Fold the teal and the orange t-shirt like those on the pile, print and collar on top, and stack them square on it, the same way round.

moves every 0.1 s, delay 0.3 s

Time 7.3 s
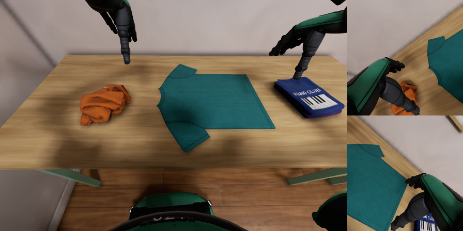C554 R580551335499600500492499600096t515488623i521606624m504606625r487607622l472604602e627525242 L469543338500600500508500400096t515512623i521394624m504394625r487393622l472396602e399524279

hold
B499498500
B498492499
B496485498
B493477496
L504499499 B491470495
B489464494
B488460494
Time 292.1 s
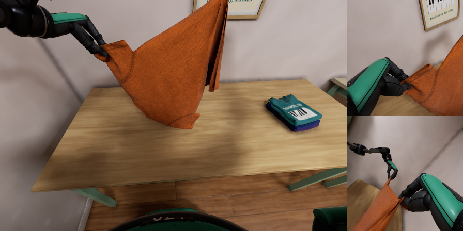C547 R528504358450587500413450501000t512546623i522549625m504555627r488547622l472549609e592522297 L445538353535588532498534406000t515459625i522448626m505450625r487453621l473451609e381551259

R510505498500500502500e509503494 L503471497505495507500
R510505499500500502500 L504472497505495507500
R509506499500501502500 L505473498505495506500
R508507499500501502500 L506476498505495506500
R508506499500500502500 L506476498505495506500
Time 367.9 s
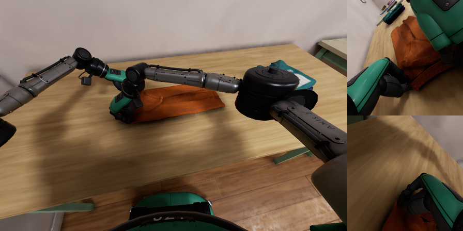C554 R453610323509600502403509477000t515537624i521551626m508552626r487547621l473549609e549550301 L447610361509600502403509477000t514461625i522449626m504449626r487453622l472451609e403554277

R506484501500500502500 L507483501
R508483501499500502500 L508483501499500502500
R509483502499500502500 L509482502
R510482502499500502500 L511483502500500502500
R511483503499500503500 L511483502500500503500
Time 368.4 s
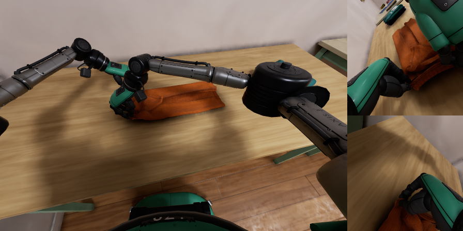C554 R456602324506600502403506477000t515537624i521551626m508552626r487547621l473549609e553547302 L449603362506600501403506477000t514461625i522449626m503450626r487453622l472451609e402550278

R513484503499500503500 L512484502499501503500
R514485503499500502500e516493500 L514484503499501503500
R515486503 L515486504
R515487503 L515487503
R515488503500500500500 L515488503
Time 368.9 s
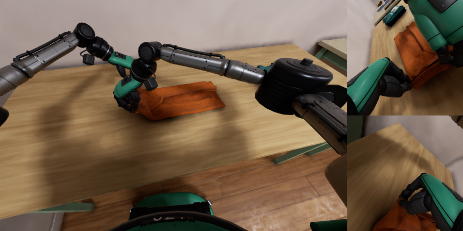C554 R462593325501600500403501477000t515537624i521551626m508552626r487547621l473549609e561545302 L455594363501600500403501478000t514461625i522449626m503450626r487453622l472451609e404546281

R516489503 L516489503
R516491503 L516490503
R514493503 L515492503
R512494503 L513493503
R510495502 L509495502
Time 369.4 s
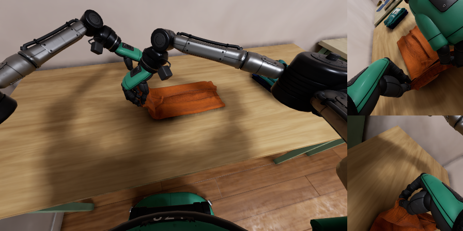C554 R470586327500600500403500477000t515537624i521551626m508552626r487547621l473549609e568542302 L463587365500600500403500478000t514461625i522449626m503450626r487453622l472451609e409543285

R506497501 L505497501
hold
hold
hold
hold
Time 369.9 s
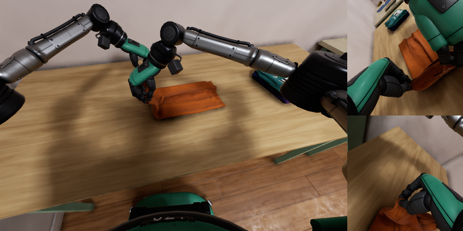C554 R475584328500600500403500477000t515537624i521551626m508552626r487547621l473549609e573541301 L468584366500600500403500478000t514461625i522449626m503450626r487453622l472451609e412541287

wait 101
B500498500
B501491500
B503479500
B505465500
B507453500
B508445500
